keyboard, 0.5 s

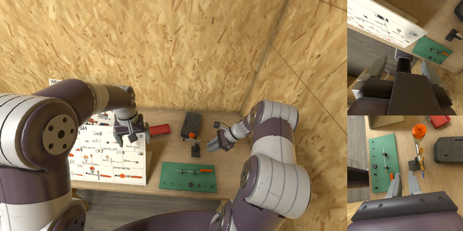R 181 688 440, -57 82 4, 8 0 100, 22. L -152 522 365, 0 100 0, 99 0 17, 94. Base. Camera 813, 0 72 69, 100 0 0

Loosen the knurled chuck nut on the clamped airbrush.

R> a1 r19 w37 i2 j19
